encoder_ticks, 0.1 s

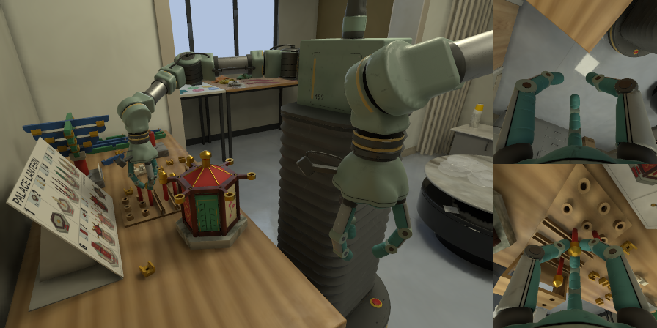R joints 92 40 -116 68 -102 80 -85, 589 -343 95, 0 0 -100, -3 -100 0, 19, tips 0 -17 147, 15 9 148, -15 9 148. L joints 118 49 -127 93 -99 89 -116, 519 344 241, 0 0 -100, -58 -82 0, 40, tips 0 28 146, 24 -14 146, -24 -14 146. Torso joints 374. Base. Camera 866 497 532, -58 -70 -41, -76 65 -2
3093,2500,728,2824,891,2958,1082,19,0,-17,147,15,9,148,-15,9,148,3390,2606,605,3101,926,3063,727,40,0,28,146,24,-14,146,-24,-14,146,374,0,0,2048

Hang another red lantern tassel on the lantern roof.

3129,2509,723,2847,890,2988,1079,1,0,0,137,-7,-4,133,7,-4,133,3391,2606,605,3101,926,3063,727,40,0,28,146,25,-15,146,-24,-14,146,373,0,0,2048
